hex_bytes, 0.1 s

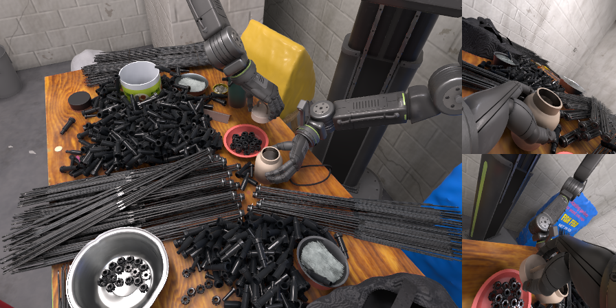R 86 574 632, 0 100 0, 98 0 -19, 46, tips 14 9 105, 18 68 105, 3 69 105, -11 62 102, -23 62 92. L 95 653 519, -93 35 -12, -13 0 99, 59, tips 13 -5 104, 18 -75 105, 4 -77 105, -10 -77 102, -22 -75 92. Camera 703, 1 76 64, 100 -1 0

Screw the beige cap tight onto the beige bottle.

7698107D87F780372C9CC80080080080080080080080080080080080080080080080080080080080080073E800800800800800800800800800800800800800800800
